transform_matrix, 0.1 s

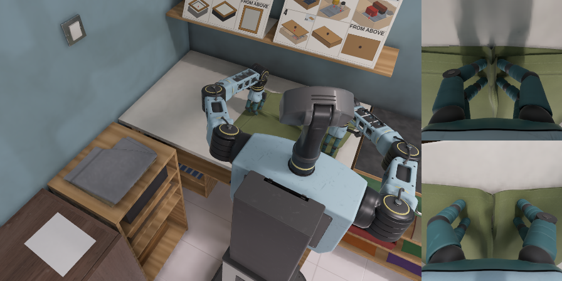R 554 -25 20, 1 0 -100, -100 3 -1, 85, tips 19 -51 131, 19 50 132, -19 49 132, -19 -49 132. L 576 366 16, 1 0 -100, 100 -4 1, 15, tips 18 16 130, 19 -15 130, -19 -15 130, -19 16 130. Base. Camera -476 -71 1072, 55 36 -75, 54 -84 -2
right matrix: -0.035 -0.999 0.005 0.554 -0.999 0.035 0.003 -0.025 -0.003 -0.005 -1.000 0.020; gripper: 0.085; thumb: 0.019 -0.051 0.131; index: 0.019 0.050 0.132; middle: -0.019 0.049 0.132; ring: -0.019 -0.049 0.132
left matrix: 0.044 0.999 0.008 0.576 0.999 -0.044 -0.002 0.366 -0.001 0.008 -1.000 0.016; gripper: 0.015; thumb: 0.018 0.016 0.130; index: 0.019 -0.015 0.130; middle: -0.019 -0.015 0.130; ring: -0.019 0.016 0.130
base: 0.000 0.000 0.000

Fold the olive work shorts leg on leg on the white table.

right matrix: -0.035 -0.999 0.005 0.555 -0.999 0.035 0.003 -0.025 -0.003 -0.005 -1.000 0.020; gripper: 0.077; thumb: 0.019 -0.047 0.132; index: 0.019 0.046 0.132; middle: -0.019 0.045 0.132; ring: -0.019 -0.045 0.132
left matrix: 0.044 0.999 0.005 0.576 0.999 -0.044 -0.005 0.366 -0.005 0.006 -1.000 0.012; gripper: 0.018; index: 0.019 -0.018 0.131; middle: -0.019 -0.016 0.130
